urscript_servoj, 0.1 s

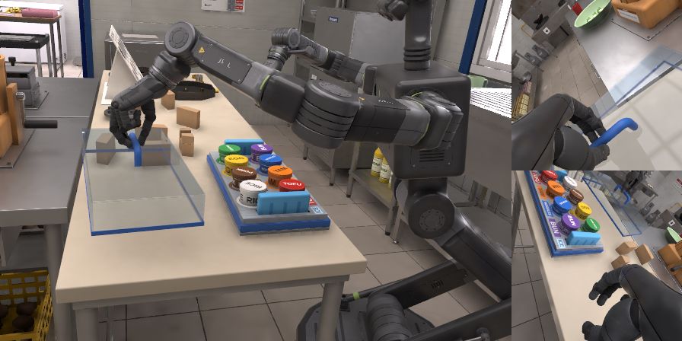R joints 98 69 -68 118 106 -71 -10, 435 -215 130, -1 1 -100, 50 87 1, 31, tips 15 24 124, 24 70 125, 6 70 125, -10 40 66, -21 39 60. L joints 111 43 -84 71 66 -80 48, 680 327 156, 0 0 -100, -94 -34 0, 8, tips 16 -33 124, 23 -57 125, 5 -56 125, -10 -40 59, -21 -40 53. Torso joints 176. Base. Camera 384 1178 457, 5 -93 -37, -99 -8 8
servoj([1.7099, 1.2036, -1.1874, 2.0521, 1.8499, -1.2428, -0.1783]) # right
rq_move(174) # right
set_thumb([0.015, 0.024, 0.124]) # right
set_index([0.024, 0.070, 0.125]) # right
set_middle([0.006, 0.070, 0.125]) # right
set_ring([-0.010, 0.040, 0.066]) # right
set_little([-0.021, 0.039, 0.060]) # right
servoj([1.9302, 0.7449, -1.4688, 1.2412, 1.1464, -1.3929, 0.8327]) # left
rq_move(233) # left
set_thumb([0.016, -0.033, 0.124]) # left
set_index([0.023, -0.057, 0.125]) # left
set_middle([0.005, -0.056, 0.125]) # left
set_ring([-0.010, -0.040, 0.059]) # left
set_little([-0.021, -0.040, 0.053]) # left
set_torso([0.176])
set_base([0.000, 0.000, 0.0000])

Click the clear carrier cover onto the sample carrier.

servoj([1.7083, 1.3505, -1.1751, 2.0903, 1.8267, -1.2404, -0.1189]) # right
rq_move(172) # right
set_middle([0.006, 0.069, 0.125]) # right
set_ring([-0.010, 0.040, 0.065]) # right
servoj([2.0062, 0.7621, -1.4664, 1.3326, 1.1803, -1.4890, 0.8783]) # left
rq_move(255) # left
set_thumb([0.017, -0.057, 0.114]) # left
set_index([0.021, -0.046, 0.121]) # left
set_middle([0.005, -0.045, 0.120]) # left
set_ring([-0.010, -0.041, 0.058]) # left
set_little([-0.021, -0.041, 0.051]) # left
set_torso([0.177])
set_base([0.000, 0.000, -0.0002])
